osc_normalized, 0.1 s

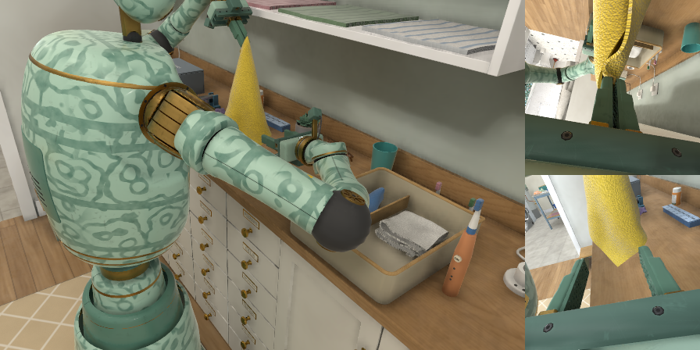R 401 -105 171, 7 99 -14, 100 -7 0, 60. L 428 93 370, 0 -76 -65, 100 0 -1, 3. Base. Camera -200 -855 600, 52 70 -49, 81 -58 3

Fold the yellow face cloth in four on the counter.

[0.000, 0.000, 0.000, 0.000, 0.000, 0.000, -0.08, 0.000, 0.000, 0.000, 0.000, 0.000, 0.000, 0.94, 0.000, 0.000, 0.000]
